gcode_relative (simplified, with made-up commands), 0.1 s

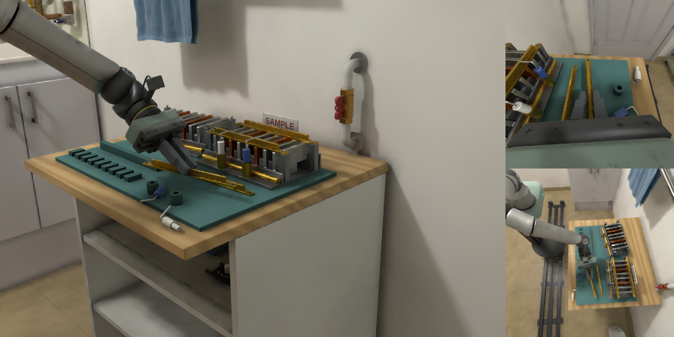R 495 -543 57, 17 -77 -62, -98 -22 0, 12. Base. Camera -59 -1367 400, 62 71 -34, 75 -66 -2

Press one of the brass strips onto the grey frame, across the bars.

G91 G1 X13.4 Y15.3 Z12.9 A0.5 B0.3 C-0.5 S0.3
